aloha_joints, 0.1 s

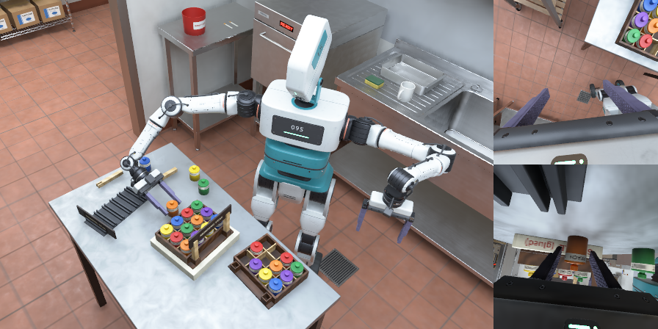R joints 79 73 -126 57 2 80 -129, 429 -426 40, 27 87 -42, -95 30 0, 66. L joints 115 66 -96 98 103 -106 32, 433 378 249, 0 0 -100, -1 -100 0, 128. Torso joints 399. Base. Camera 1437 205 1406, -69 -22 -69, -33 94 4
[2.015, 1.159, -1.677, 1.708, 1.793, -1.842, 0.562, 1.00, 1.384, 1.281, -2.193, 0.998, 0.040, 1.393, -2.245, 0.51, 0.399, 0.000, 0.000, 0.000]

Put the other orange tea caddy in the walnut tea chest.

[2.017, 1.158, -1.676, 1.705, 1.794, -1.845, 0.561, 1.00, 1.439, 1.366, -2.087, 1.089, -0.092, 1.384, -2.123, 0.33, 0.397, 0.000, 0.000, 0.000]
